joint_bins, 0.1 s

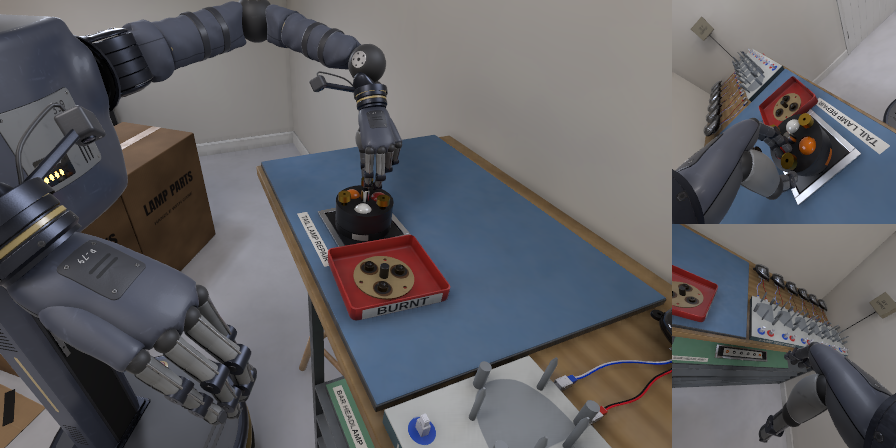R joints 69 70 -44 136 70 -95 58, 431 -262 207, 0 0 -100, 100 0 0, 96, tips 15 -12 123, 21 106 124, 4 106 125, -13 107 122, -28 104 102. L joints 105 61 -112 94 123 -53 -48, 541 263 105, 0 1 -100, -38 92 1, 28, tips 15 -25 124, 24 -68 125, 6 -68 125, -10 -40 65, -22 -38 59. Torso joints 691. Base. Camera 595 -430 497, -14 79 -59, 98 18 1

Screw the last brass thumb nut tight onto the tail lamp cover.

128 128 128 127 128 128 128 255 128 128 128 128 128 128 128 128 128 128 128 128 128 128 128 137 130 118 140 102 141 175 74 128 128 128 128 128 128 128 128 128 128 128 128 128 128 128 128 128 128 128
